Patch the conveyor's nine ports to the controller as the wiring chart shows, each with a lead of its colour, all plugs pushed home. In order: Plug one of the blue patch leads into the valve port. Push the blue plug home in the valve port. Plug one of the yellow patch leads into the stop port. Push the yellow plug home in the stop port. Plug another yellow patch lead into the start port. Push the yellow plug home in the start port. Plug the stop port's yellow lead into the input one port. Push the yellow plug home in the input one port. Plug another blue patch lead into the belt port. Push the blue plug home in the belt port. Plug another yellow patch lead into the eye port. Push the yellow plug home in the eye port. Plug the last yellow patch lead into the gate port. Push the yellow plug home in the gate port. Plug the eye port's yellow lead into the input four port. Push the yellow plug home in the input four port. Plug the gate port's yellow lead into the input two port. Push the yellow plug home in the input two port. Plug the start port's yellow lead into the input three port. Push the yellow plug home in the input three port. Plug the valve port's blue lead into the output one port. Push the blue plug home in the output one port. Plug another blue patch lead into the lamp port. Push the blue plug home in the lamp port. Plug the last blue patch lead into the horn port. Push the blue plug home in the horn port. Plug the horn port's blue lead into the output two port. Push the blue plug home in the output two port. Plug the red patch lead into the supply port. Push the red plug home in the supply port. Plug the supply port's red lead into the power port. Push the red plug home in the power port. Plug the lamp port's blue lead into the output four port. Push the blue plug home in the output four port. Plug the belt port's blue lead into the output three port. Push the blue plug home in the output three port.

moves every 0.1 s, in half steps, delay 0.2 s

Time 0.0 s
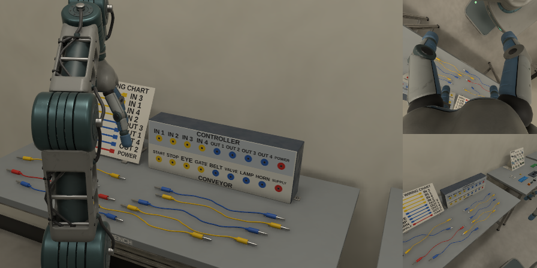C523 R442606490500600500418500557161t500407658i593500658m500593658r407500658e444577428

hold
B505500504
B517500514
B532501526
B545501537
B552502541
R499500503 B552502542
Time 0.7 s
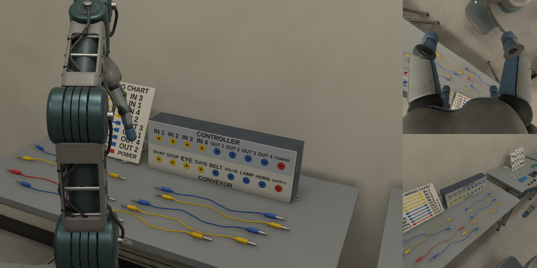C523 R443606500500600500415500552161t500407658i593500658m500593658r407500658e448577436

B546502538
B536501528
B522501516
R500498496 B511500504
R499498494 B514500500
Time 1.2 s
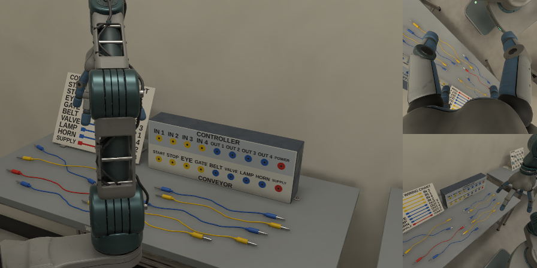C523 R444606527500600500408500540161t500407658i593500658m500593658r407500658e457577465

B527500500
B541500502
B550500503
B554500504
B552500504
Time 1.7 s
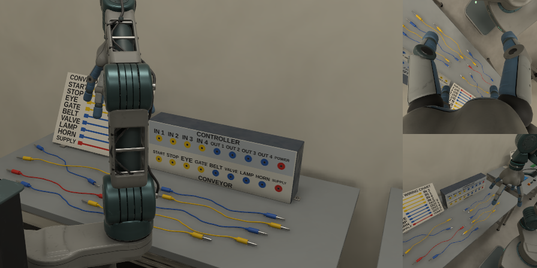C523 R449606541500600500408500539161t500407658i593500658m500593658r407500658e462577477

B545500503
B533500502
B517500501
hold
hold
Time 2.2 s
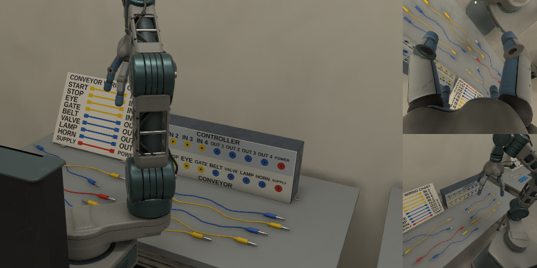C523 R457606563500600500408500538161t500407658i593500658m500593658r407500658e472577501

hold
hold
hold
R501504502500498500500t500501500i499500500m500499500r501500500
R506534519500492500500t500512500i488500500m500488500r512500500
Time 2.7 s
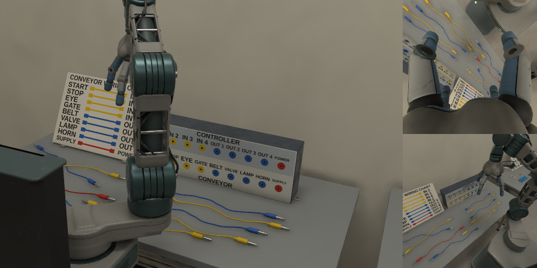C523 R457606563500600500408500538161t500407658i593500658m500593658r407500658e472577502

R514566538500484500500
R520590552500476500500t500511499i489500499m500489499r511500499
R522604562500472500500t500511499i490500499m500490499r510500499
R523610564502472499500t500512500i489500500m500489500r511500500
R523612564502472499500t500513500i488500500m500488500r512500500
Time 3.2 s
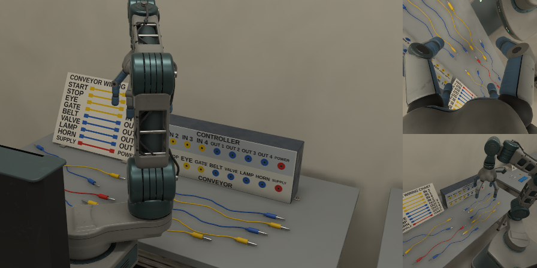C523 R460621571500600499403500525140t500421657i580500658m500580658r420500658e472577503

R523610564503470501500t500513500i488500500m500488500r512500500
R525610565503470501500t500512500i488500500m500488500r512500500
R523612566504472498500t500512500i488500500m500488500r512500500
R523612566504472498500t500512500i488500500m500488500r512500500
R523612566502470499500t500512500i488500500m500488500r512500500
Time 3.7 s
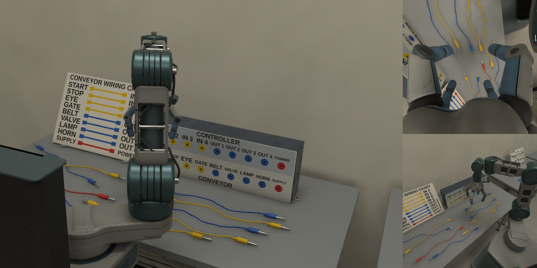C523 R466650588499600499400499499102t500441657i562500658m500562658r438500658e471578515

R523612564502470499500t500512500i488500500m500488500r512500500
R520606563504472498500t500512500i488500500m500488500r512500500
R519600559504474500500t500512500i488500500m500488500r512500500e507544573
R517588551504478500500t500512500i488500500m500488500r512500500e507544564
R515572541502482499500t500511500i488500500m500487500r513500500e505540552
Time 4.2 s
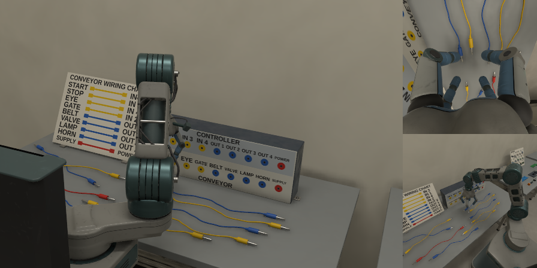C523 R472679605500600499404500473065t500461657i544500658m500544658r456500658e472585537

R506540526502488499500t500505500i487500500m500487500r513500500
R502514510t500503499i496500499m500496499r504500499
R503500501t500512495i484500493m500484493r516500493
Rt500504499i494500498m500494498r506500498
Rt500507497i486500495m500486495r514500495
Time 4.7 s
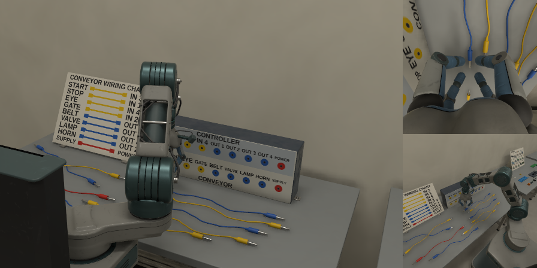C523 R475691612500600499407500462037t500473657i529500657m500529657r471500657e473593548

Rt500494503i505500504m500505504r495500504
R509516496
R525546487
R532564484500502500500i503500501r497500501
R527564487502502499500m500501500r499500500
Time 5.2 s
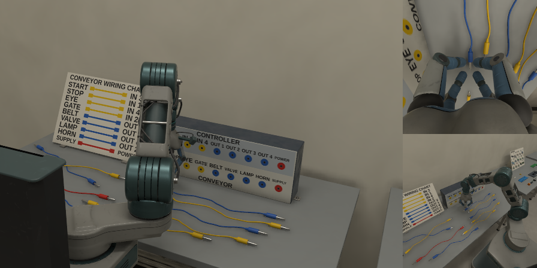C523 R476694611500600500407500462031t500475657i525500657m500524657r476500657e473594548

R516554491
R508542494
R504526498
hold
R500508500m500501500
